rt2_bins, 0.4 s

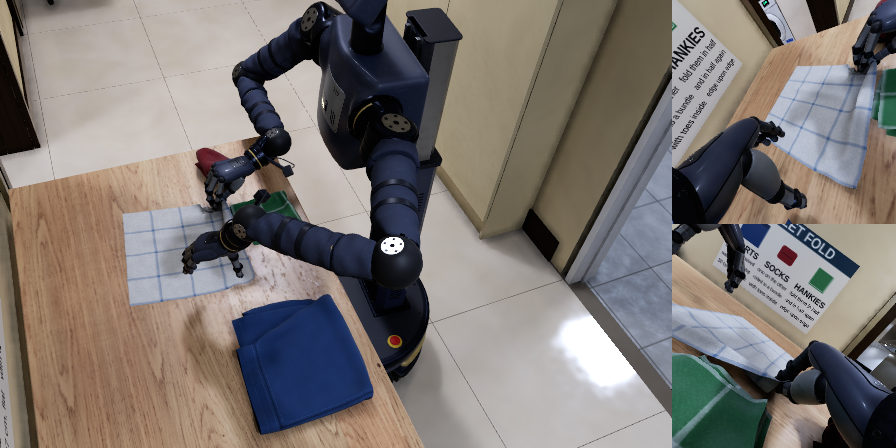R 412 -5 827, 50 19 -84, 82 21 54, 0, tips 13 43 125, 22 51 126, 7 51 126, -13 47 121, -28 49 109. L 456 250 892, -5 2 -100, -81 58 5, 90, tips 15 6 124, 21 -99 126, 4 -100 125, -13 -99 122, -28 -100 105. Base. Camera 552 1165 2046, -25 -62 -74, -95 31 6

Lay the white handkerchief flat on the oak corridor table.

0 128 126 130 128 128 128 241 125 92 141 130 155 135 127 149 131 128 144 129 127 143 129 130 126 127 128 128 133 17 128 128 128 128 128 128 128 128 128 128 128 128 128 128 128 128 128 128
